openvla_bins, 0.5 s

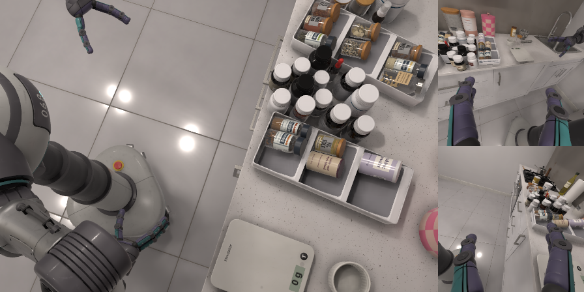R -148 140 736, 34 -72 61, 92 13 -37, 83, tips 0 -50 96, 8 49 97, -8 49 97. L -226 -227 771, 64 72 26, -66 69 -28, 83, tips 0 50 96, 8 -49 97, -8 -49 97. Camera 981, 0 -24 -97

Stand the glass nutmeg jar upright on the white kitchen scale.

127 137 167 128 128 128 255 128 128 128 128 128 128 128 128 128 128 138 168 128 128 128 255 128 128 128 128 128 128 128 128 128
